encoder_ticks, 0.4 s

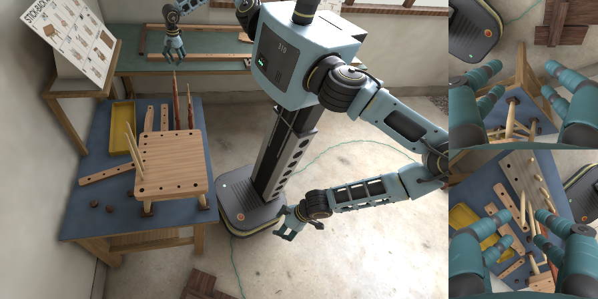R joints 52 110 -78 108 -85 64 43, 292 -541 967, 0 0 -100, -71 71 1, 26, tips 19 -21 131, 19 21 131, -19 21 131, -19 -21 131. L joints 86 110 -146 124 -127 32 73, 197 380 806, 15 -15 -98, 71 71 0, 50, tips 19 33 131, 19 -33 131, -19 -33 131, -19 33 131. Torso joints 785. Base. Camera 580 531 1595, -33 -54 -77, -90 43 9
2641,3299,1162,3273,1083,2776,2538,26,19,-21,131,19,21,131,-19,21,131,-19,-21,131,3027,3303,388,3460,600,2409,2878,50,19,33,131,19,-33,131,-19,-33,131,-19,33,131,785,0,0,2048

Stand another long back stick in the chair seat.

2605,3244,1114,3232,1056,2696,2549,27,19,-21,131,19,22,131,-19,21,130,-19,-21,131,3027,3303,388,3460,599,2409,2878,49,19,33,131,19,-33,131,-19,-33,131,-19,33,131,785,0,0,2048
